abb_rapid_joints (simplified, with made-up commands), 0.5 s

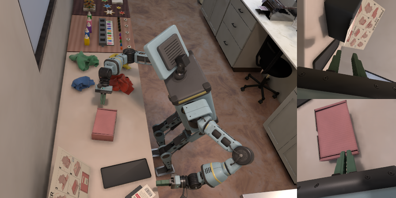R joints 105 35 -72 91 92 -68 -23, 586 -80 124, 15 56 -82, 96 -27 0, 4. L joints 94 122 -115 123 65 36 104, 338 524 95, 97 -18 -17, 18 9 98, 28. Torso joints 392. Base. Camera 673 952 1382, -25 -61 -75, -97 23 13
T_ROB_R: MoveAbsJ [104.6,35.2,-71.9,91.1,92.4,-67.5,-22.8], v10, fine, tool0;
T_ROB_R: g_MoveTo 3.8;
T_ROB_L: MoveAbsJ [93.6,121.6,-115.0,122.6,64.6,36.1,103.5], v10, fine, tool0;
T_ROB_L: g_MoveTo 28.0;
Set_torso [391.6];
Set_base [0.0,0.0,0.0];

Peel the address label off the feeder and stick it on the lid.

T_ROB_R: MoveAbsJ [104.7,35.2,-71.9,91.1,92.5,-67.6,-22.7], v10, fine, tool0;
T_ROB_R: g_MoveTo 6.9;
T_ROB_L: MoveAbsJ [96.4,115.9,-115.8,116.0,64.8,35.7,105.5], v80, fine, tool0;
Set_base [0.0,0.1,0.0];
